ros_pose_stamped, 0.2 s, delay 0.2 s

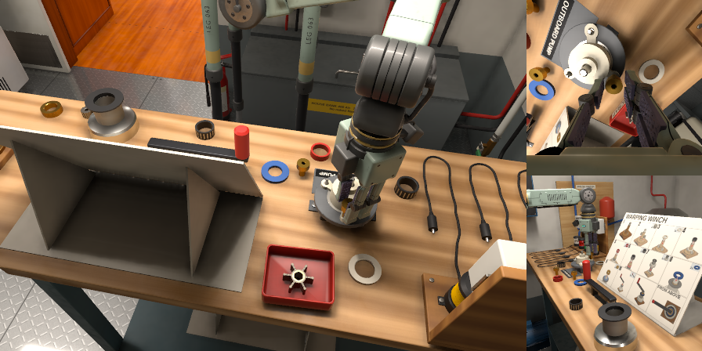R 698 266 91, 0 0 -100, 82 57 0, 30. Base. Camera 1083 185 587, -63 -10 -77, -18 98 2
pose: {position: {x: 0.6979, y: 0.2656, z: 0.0906}, orientation: {x: 0.461, y: 0.887, z: 0.000, w: 0.001}}
gripper: {position: 0.0304}
base: {forward: 0.0000, left: 0.0000, turn_left: 0.000}

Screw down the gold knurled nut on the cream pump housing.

pose: {position: {x: 0.6981, y: 0.2658, z: 0.0904}, orientation: {x: 0.291, y: 0.957, z: 0.000, w: 0.001}}
gripper: {position: 0.0004}
base: {forward: 0.0000, left: 0.0002, turn_left: 0.000}
